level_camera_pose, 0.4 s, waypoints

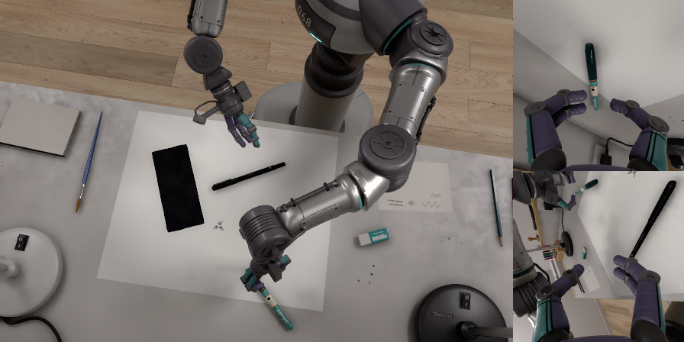R -8 747 306, 46 60 -65, -44 79 43, 31, tips 0 -21 96, 8 21 97, -8 21 97. L 23 821 71, 5 95 -31, 85 12 50, 22, tips 0 17 84, 8 -16 85, -8 -17 85. Camera 1624, 0 95 32, 100 0 0
R498687327546560435456579543031t500500500i500500500m500500500 L506705268505595469585512550022t500500500i500500500m500500500

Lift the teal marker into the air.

R500686324546561435464579549031 L506708263505594467576518562022m500501500
